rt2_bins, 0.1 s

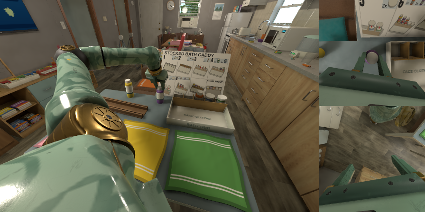R 400 -286 238, 0 0 -100, 0 100 0, 110. L 424 604 109, 32 21 -92, 56 -83 0, 34. Base. Head 62 38. Camera 141 76 434, 37 70 -61, 88 -47 0

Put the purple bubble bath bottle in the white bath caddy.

0 128 128 128 128 128 128 0 128 128 128 128 128 128 209 128 128 128 128 128
